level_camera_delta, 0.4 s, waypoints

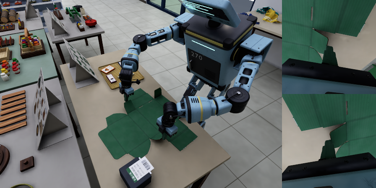R -109 823 838, -7 100 -5, 61 1 -79, 0. L 127 821 531, -6 100 -6, 61 -1 -79, 0. Base. Camera 888, 0 68 74, 100 1 0

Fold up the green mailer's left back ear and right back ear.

R544497443499500499500 L457497557501500500500 B500500500
